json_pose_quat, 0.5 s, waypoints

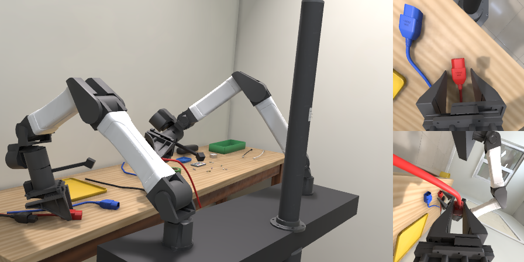R 378 48 146, -25 94 -25, -32 17 93, 21. L 449 311 16, -16 -21 -96, -79 61 0, 54. Camera -497 936 439, 63 -76 -15, -76 -64 7
{"right": {"position": [0.378, 0.048, 0.146], "rotation": [0.005, -0.208, 0.764, 0.611], "gripper": 0.021}, "left": {"position": [0.449, 0.311, 0.016], "rotation": [0.120, 0.437, -0.889, 0.059], "gripper": 0.054}}

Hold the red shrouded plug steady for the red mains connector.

{"right": {"position": [0.378, 0.049, 0.146], "rotation": [0.003, -0.207, 0.764, 0.611], "gripper": 0.011}, "left": {"position": [0.448, 0.311, 0.018], "rotation": [0.118, 0.436, -0.890, 0.060], "gripper": 0.019}}
